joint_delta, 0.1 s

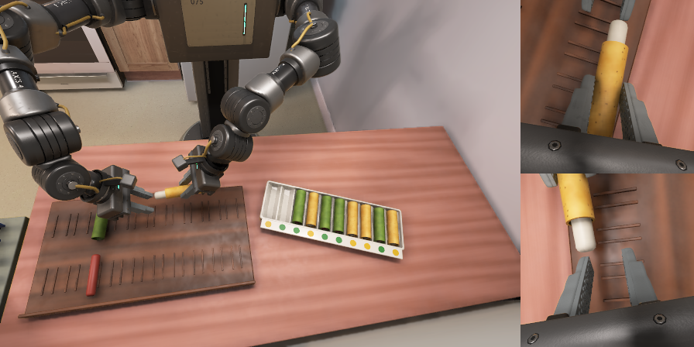R joints 108 34 -118 71 -56 44 -135, 631 -257 81, -3 50 -87, 100 4 -1, 31. L joints 103 -7 -111 60 -39 30 -93, 612 -160 92, 2 -58 -82, -100 -4 0, 27. Torso joints 654. Base. Camera 932 -93 725, -46 19 -87, 21 97 10

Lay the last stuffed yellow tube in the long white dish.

R496490514509503486520500 L500501500501500500500497 B500500500
